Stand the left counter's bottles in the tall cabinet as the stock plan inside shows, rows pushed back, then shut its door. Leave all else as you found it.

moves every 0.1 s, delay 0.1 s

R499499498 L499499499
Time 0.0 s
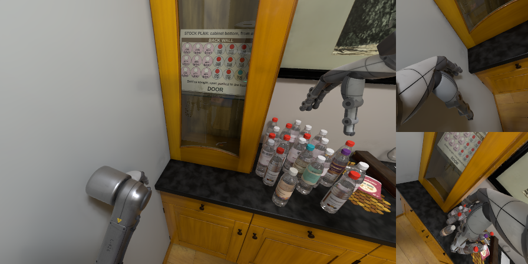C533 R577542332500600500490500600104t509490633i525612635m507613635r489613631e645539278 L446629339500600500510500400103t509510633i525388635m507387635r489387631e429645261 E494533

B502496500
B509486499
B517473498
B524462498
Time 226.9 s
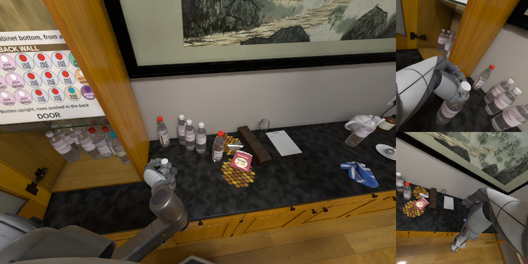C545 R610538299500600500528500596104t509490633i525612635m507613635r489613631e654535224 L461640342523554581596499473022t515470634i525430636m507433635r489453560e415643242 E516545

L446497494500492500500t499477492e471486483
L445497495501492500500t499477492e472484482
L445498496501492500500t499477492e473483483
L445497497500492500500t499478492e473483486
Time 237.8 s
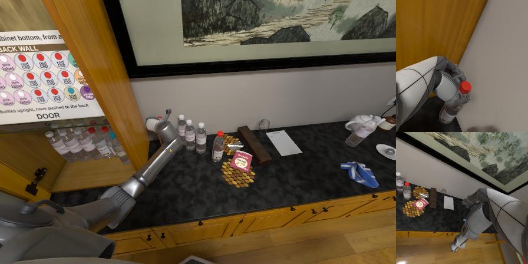C545 R610538299500600500528500596104t509490633i525612635m507613635r489613631e654534223 L444645419511555583599500487034t515473634i526423635m507423635r489457571e429635296 E516545

Lt499505501
Lt500501500i500501500m500501500
Lt501496500i500505500m500505500
Lt501491500i500508500m500509500
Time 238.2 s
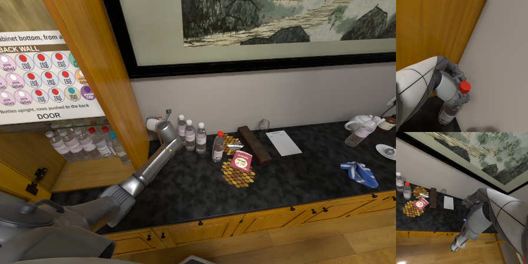C545 R610538299500600500528500596104t509490633i525612635m507613635r489613631e654535223 L444645420511555583599500487035t514475634i526424635m507423635r489457572e429634297 E516545

Lt501496500i500504500m500504500
Lt500495498m500501499r500500499
Lt501487496i499505498m500502498r500500497
Lt502479493i498509497m499507497
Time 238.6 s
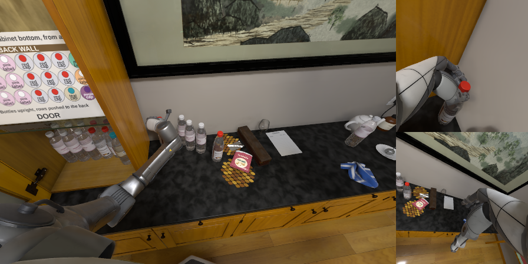C545 R610538299500600500528500596104t509490633i525612635m507613635r489613631e654535223 L444645420511555583599500487026t515471634i526428636m507429635r489457572e429635297 E516545

Lt501480494i498510497r500500497
Lt501480494i498512496m499508497r500500497
L499497499t501481495i499512497r500500497
L499494499t501481494r500500497
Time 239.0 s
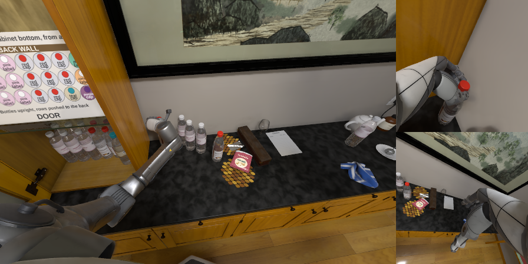C545 R610538299500600500528500596104t509490633i525612635m507613635r489613631e654535223 L444645420511555583599500487022t516468633i525428635m506430634r489457567e429634297 E516545

L499490499t501481494r500500497
L499488499t501480494r500499497
L499491498t501480494r500499497
Lt501480494r500499497
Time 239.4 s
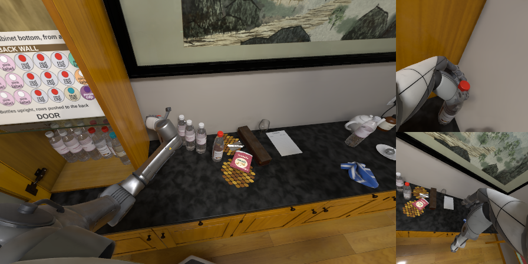C545 R610538299500600500528500596104t509490633i525612635m507613635r489613631e654534222 L444642420511555583599499487022t516468634i526429635m506431634r489456563e429634297 E516545

L500497498t500481494r500499498
Lt500481494
Lt500481494r499498499
L499498499t500481494
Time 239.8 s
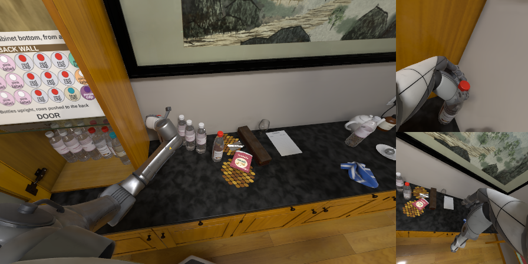C545 R610538299500600500528500596104t509490633i525612635m507613635r489613631e654534222 L444642420511555583599499487022t516468634i526429635m506431634r489455561e429634297 E516545

L499497499t500481494
Lt500481494
Lt500481494
Lt500481494
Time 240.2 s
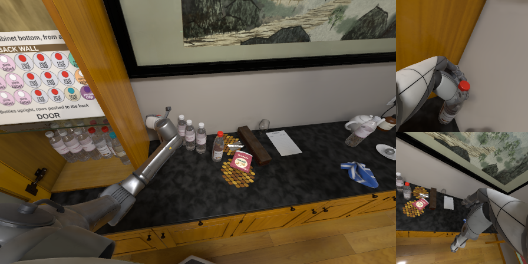C545 R610538299500600500528500596104t509490633i525612635m507613635r489613631e654534222 L444642420511555583599499487022t516468634i526429635m506431634r488453560e429634297 E516545

Lt500481494
Lt499481494
L500498492t499481494
L500497479t499481494
L501497465501499500500t499481494e495511478
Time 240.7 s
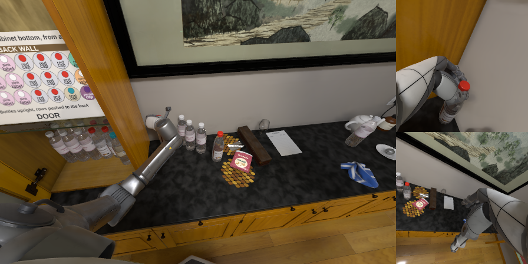C545 R610538299500600500528500596104t509490633i525612635m507613635r489613631e654534222 L444642419511555583599499487022t516468634i526429635m506431634r488453560e429635296 E516545

L502497454t499481494m501507498e494513470
L502497447500499500500t499481494e495514464
L502497445500499500500t499481494e496513461
L503498445500499500500t499481494e496512461
